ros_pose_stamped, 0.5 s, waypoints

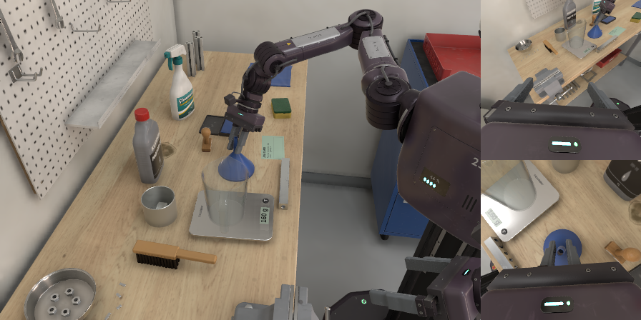R 289 -550 991, 46 11 -88, 22 -98 0, 20. L 417 74 1181, 23 -80 -56, -97 -11 -24, 110. Camera 833 223 1739, -45 -62 -64, -81 59 0
right_pose: {position: {x: 0.2892, y: -0.5497, z: 0.9913}, orientation: {x: -0.964, y: -0.107, z: -0.242, w: 0.028}}
right_gripper: {position: 0.0200}
left_pose: {position: {x: 0.4166, y: 0.0743, z: 1.1814}, orientation: {x: 0.621, y: -0.627, z: 0.413, w: 0.227}}
left_gripper: {position: 0.1100}

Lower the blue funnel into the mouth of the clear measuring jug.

right_pose: {position: {x: 0.2888, y: -0.5498, z: 0.9987}, orientation: {x: -0.964, y: -0.107, z: -0.242, w: 0.028}}
right_gripper: {position: 0.0000}
left_pose: {position: {x: 0.4164, y: 0.0744, z: 1.1816}, orientation: {x: 0.620, y: -0.626, z: 0.414, w: 0.227}}
